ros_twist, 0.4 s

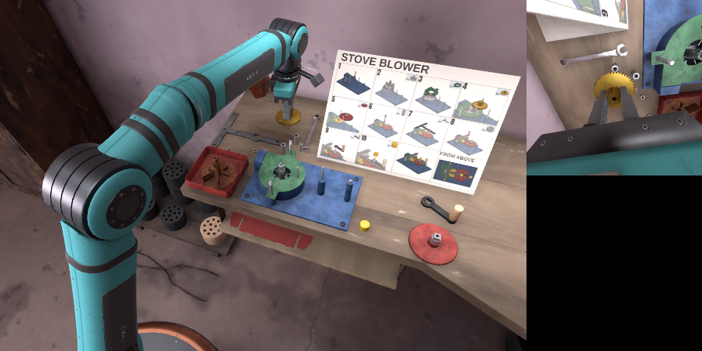R 851 85 915, 0 0 -100, -92 -38 0, 22. Camera 235 -382 1583, 45 44 -77, 63 -78 -7

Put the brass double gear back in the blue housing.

twist: {linear: {x: -0.155, y: -0.146, z: 0.036}, angular: {x: 0.01, y: 0.00, z: -0.10}}
gripper: {position: 0.012}
